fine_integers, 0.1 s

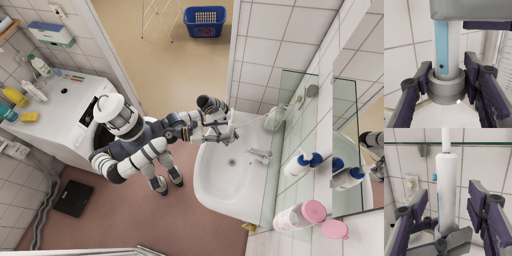R 314 359 1276, 39 92 -1, 92 -39 0, 54. L 331 380 1204, 100 4 -3, 4 -100 0, 43. Camera 651 102 2053, -46 16 -87, 46 88 -9
31364,35859,127646,-15001,-9984,-14923,5412,33060,38014,120420,-22337,-385,-21729,4288

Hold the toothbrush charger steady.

29998,32558,127630,-15016,-9988,-14917,5410,32824,38359,121069,-22247,-579,-21641,3315
